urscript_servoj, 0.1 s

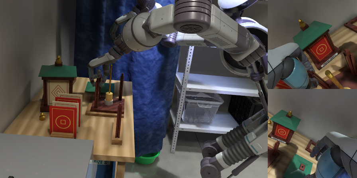R joints 106 23 -54 107 54 -100 48, 730 44 1131, 0 0 -100, 95 32 0, 55, tips 21 20 153, 30 96 155, 6 96 155. L joints -21 123 36 116 59 -56 90, 731 353 958, 2 0 -100, -93 -35 -1, 3, tips 22 -41 153, 24 -75 155, 9 -56 78. Torso joints 405. Base. Camera 232 1475 1410, 25 -90 -35, -95 -30 10
servoj([1.8472, 0.4046, -0.9435, 1.8747, 0.9414, -1.7513, 0.8385]) # right
rq_move(138) # right
set_thumb([0.021, 0.020, 0.153]) # right
set_index([0.030, 0.096, 0.155]) # right
set_middle([0.006, 0.096, 0.155]) # right
servoj([-0.3600, 2.1482, 0.6301, 2.0296, 1.0219, -0.9850, 1.5645]) # left
rq_move(248) # left
set_thumb([0.022, -0.041, 0.153]) # left
set_index([0.024, -0.075, 0.155]) # left
set_middle([0.009, -0.056, 0.078]) # left
set_torso([0.405])
set_base([0.000, 0.000, 0.0000])

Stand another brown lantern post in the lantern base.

rq_move(137) # right
set_thumb([0.022, 0.021, 0.153]) # right
servoj([-0.3609, 2.1482, 0.6300, 2.0294, 1.0209, -0.9845, 1.5654]) # left
rq_move(245) # left
set_thumb([0.022, -0.040, 0.153]) # left
set_index([0.024, -0.076, 0.155]) # left
set_base([0.000, 0.000, 0.0001])
